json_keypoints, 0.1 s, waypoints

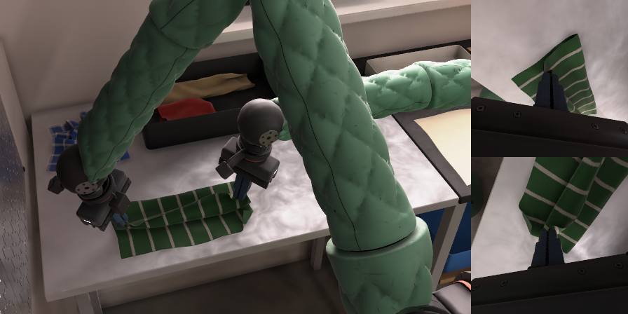R 542 429 54, 11 17 -98, 53 82 21, 2. L 489 677 54, 29 -18 -94, 81 -47 34, 2. Camera -356 519 943, 75 -7 -66, -9 -100 0
{"right": {"points": [528.3, 408.3, 171.8, 535.9, 420.0, 52.2, 547.6, 437.9, 56.6]}, "left": {"points": [453.9, 698.6, 166.8, 498.1, 672.3, 57.8, 480.3, 682.5, 50.3]}}

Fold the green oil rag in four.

{"right": {"points": [528.0, 408.8, 172.5, 535.8, 420.3, 52.8, 547.6, 438.4, 57.3]}, "left": {"points": [453.9, 699.0, 167.4, 497.9, 673.0, 58.3, 480.2, 683.1, 50.9]}}
